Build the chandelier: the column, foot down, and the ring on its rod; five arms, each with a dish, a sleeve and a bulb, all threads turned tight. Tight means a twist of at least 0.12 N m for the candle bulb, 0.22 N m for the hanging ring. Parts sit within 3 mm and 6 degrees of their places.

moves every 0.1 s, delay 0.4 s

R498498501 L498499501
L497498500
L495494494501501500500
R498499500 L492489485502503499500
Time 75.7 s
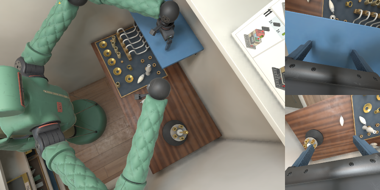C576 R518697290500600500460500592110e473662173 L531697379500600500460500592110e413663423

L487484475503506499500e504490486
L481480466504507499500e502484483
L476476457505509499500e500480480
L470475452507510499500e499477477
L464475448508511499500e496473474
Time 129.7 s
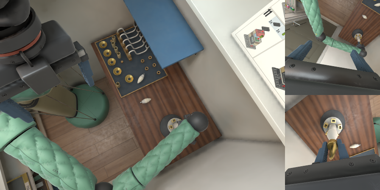C576 R562721261501600500402501479027e460673186 L462570264498596471577520561110e458554400

R498498501500552500500e504510510
R499498501500553500500
R499498501500553500500
R499498501500553500500
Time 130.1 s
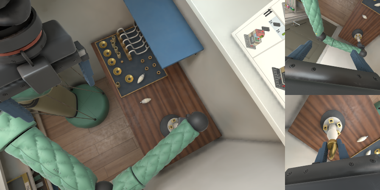C576 R562721261500600500407501538027e459676187 L463570264498596471577520561110e458554400

R499498501500555500500e503511510
R499498501500555500500
R499498501500555500500
R499498501500555500500
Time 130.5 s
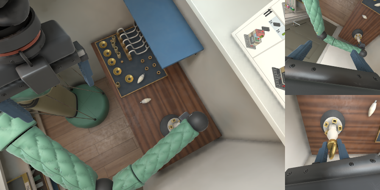C576 R562721261500600500456500590027e459680189 L462570264498596471577520561110e458554400

R499498501500555499500e502512511
R499498501500556499500
R499498501500556500500
R499498501500547500500
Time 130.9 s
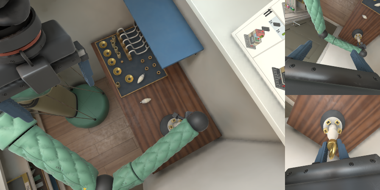C576 R562721261500600500537500593027e458685191 L463570264498596471577520561110e458554400

R499498500500532499500
R499498500500519499525
R499498500500508500500
hold
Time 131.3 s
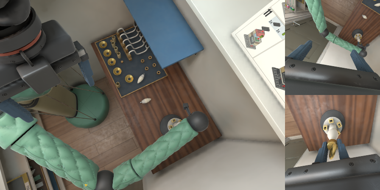C576 R562721261500600500593500538027e457691194 L463570264498596471577520561110e459554400

hold
hold
R498498502
Re504498503
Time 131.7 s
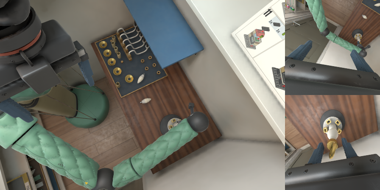C576 R562721261500600500598500521052e457693195 L462570264498596471577520561110e459554400

hold
hold
R499498501500476500500
R499498501500452500500
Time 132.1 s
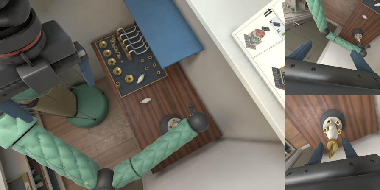C576 R562722261500600500598500521052e457692195 L463570264498596471577520561110e459554400

R499497501500444500500
R498498501500445500500e506485497
R498497501500444500500
R498498501500445500500
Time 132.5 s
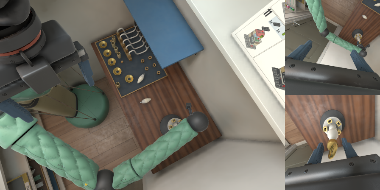C576 R562721261500600500584500554052e458689193 L462570264498596471577520561110e458554400

R499498501500444500500
R499498501500445500500
R499497501500445500500
R498498501500444500500e506489501
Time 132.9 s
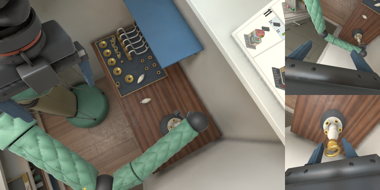C576 R562721261500600500515500599052e459683190 L462570264498596471577520561110e458554400

R498498501500445500500
R499497501500447500500
R499498501500447500500
R499498501500448500500
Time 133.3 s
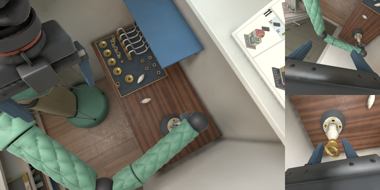C576 R562721261500600500427500569052e459678188 L463570264498596471577520561110e459554400

R498498501500458500500
R498498501500472500465e505494503
R499498501500486500500
hold
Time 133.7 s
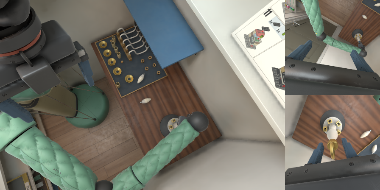C576 R562721261500600500400500505052e460674187 L462570264498596471577520561110e459554400

R498499502500499500500
hold
hold
R498499501500502500500
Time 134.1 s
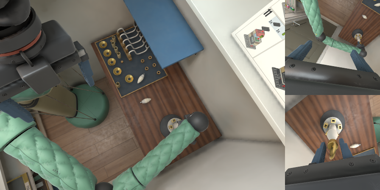C576 R562721261500600500402500479027e460672186 L462570264498596471577520561110e459554400

R498499501500519500500
R498499501500540500500
R498499502500551500500
R499499502500553500500
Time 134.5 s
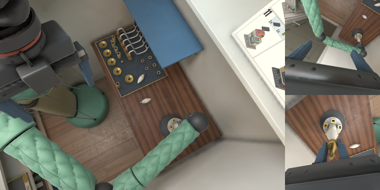C576 R562721261500600500402500479027e460672186 L462570264498596471577520561110e459554400

R499499502500554500500
R499499502500555500500e503510509
R499499501500556500500
R499499501500556500500
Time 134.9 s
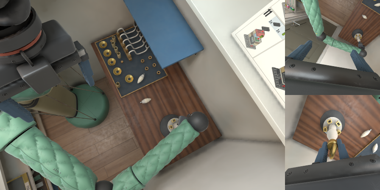C576 R562721261500600500416500555027e459676187 L462570264498596471577520561110e459554400

R499499501500556500500
R499499501500555500500
R499499501500557500500
R499499501500557500500e503513512
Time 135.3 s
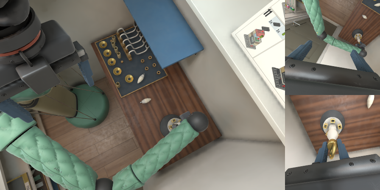C576 R562721261500600500475500597027e459681189 L462570264498596471577520561110e459555400

R499499501500557500500
R499499500500556500500
R499499500500548500500
R499499500500532500500
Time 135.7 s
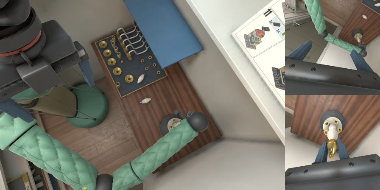C576 R562721261500600500556500583027e458686191 L463570264498596471577520561110e458555400

R499499500500519500525
R499499500500508500500
hold
hold
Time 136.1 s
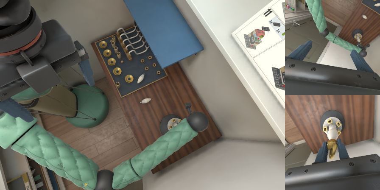C576 R562721261500600500596500528027e457692194 L463570264498596471577520561110e458554400

hold
hold
hold
hold
